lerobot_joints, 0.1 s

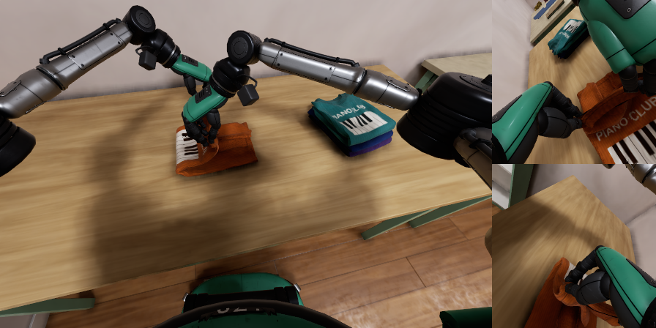R joints 89 24 -81 88 104 -65 -39, 470 66 122, -1 0 -100, -15 99 0, 0, tips 15 37 124, 21 51 126, 8 52 126, -13 47 121, -27 49 109. L joints 88 28 -73 60 106 -72 -55, 620 80 122, 0 -1 -100, -15 99 -1, 0, tips 14 -39 125, 22 -51 126, 3 -50 126, -13 -47 122, -28 -49 109. Torso joints 220. Base. Camera 146 -11 460, 58 -4 -81, -7 -100 1
{"right_j1.pos": 89.1, "right_j2.pos": 23.6, "right_j3.pos": -81.0, "right_j4.pos": 88.3, "right_j5.pos": 103.9, "right_j6.pos": -65.2, "right_j7.pos": -39.1, "right_grip.pos": 0, "right_thumb_x.pos": 15.3, "right_thumb_y.pos": 37.4, "right_thumb_z.pos": 124.4, "right_index_x.pos": 21.5, "right_index_y.pos": 51.2, "right_index_z.pos": 125.9, "right_middle_x.pos": 8.4, "right_middle_y.pos": 52.1, "right_middle_z.pos": 126.0, "right_ring_x.pos": -12.8, "right_ring_y.pos": 47.4, "right_ring_z.pos": 121.4, "right_little_x.pos": -27.2, "right_little_y.pos": 48.8, "right_little_z.pos": 109.3, "left_j1.pos": 88.0, "left_j2.pos": 27.7, "left_j3.pos": -73.2, "left_j4.pos": 60.1, "left_j5.pos": 105.9, "left_j6.pos": -72.2, "left_j7.pos": -54.5, "left_grip.pos": 0, "left_thumb_x.pos": 13.6, "left_thumb_y.pos": -39.1, "left_thumb_z.pos": 124.9, "left_index_x.pos": 21.6, "left_index_y.pos": -50.9, "left_index_z.pos": 125.8, "left_middle_x.pos": 2.8, "left_middle_y.pos": -50.3, "left_middle_z.pos": 126.1, "left_ring_x.pos": -12.7, "left_ring_y.pos": -46.9, "left_ring_z.pos": 121.8, "left_little_x.pos": -27.5, "left_little_y.pos": -49.1, "left_little_z.pos": 109.0, "t1.pos": 220.1, "forward.pos": 0.0, "left.pos": 0.0, "turn_left.pos": 0.0}

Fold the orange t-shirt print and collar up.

{"right_j1.pos": 89.3, "right_j2.pos": 23.0, "right_j3.pos": -81.2, "right_j4.pos": 88.0, "right_j5.pos": 103.6, "right_j6.pos": -65.2, "right_j7.pos": -38.7, "right_grip.pos": 0, "right_thumb_x.pos": 21.3, "right_thumb_y.pos": 81.9, "right_thumb_z.pos": 97.5, "right_index_x.pos": 18.4, "right_index_y.pos": 24.4, "right_index_z.pos": 111.8, "right_middle_x.pos": 4.8, "right_middle_y.pos": 38.9, "right_middle_z.pos": 118.5, "right_ring_x.pos": -12.7, "right_ring_y.pos": 47.2, "right_ring_z.pos": 121.6, "right_little_x.pos": -27.1, "right_little_y.pos": 49.6, "right_little_z.pos": 109.2, "left_j1.pos": 87.7, "left_j2.pos": 28.3, "left_j3.pos": -73.0, "left_j4.pos": 60.5, "left_j5.pos": 106.1, "left_j6.pos": -72.2, "left_j7.pos": -54.8, "left_grip.pos": 0, "left_thumb_x.pos": 22.0, "left_thumb_y.pos": -85.9, "left_thumb_z.pos": 96.1, "left_index_x.pos": 17.7, "left_index_y.pos": -23.1, "left_index_z.pos": 110.9, "left_middle_x.pos": 5.0, "left_middle_y.pos": -35.8, "left_middle_z.pos": 118.3, "left_ring_x.pos": -12.7, "left_ring_y.pos": -47.6, "left_ring_z.pos": 121.8, "left_little_x.pos": -27.5, "left_little_y.pos": -49.7, "left_little_z.pos": 109.0, "t1.pos": 220.2, "forward.pos": 0.9, "left.pos": -9.8, "turn_left.pos": 0.0}
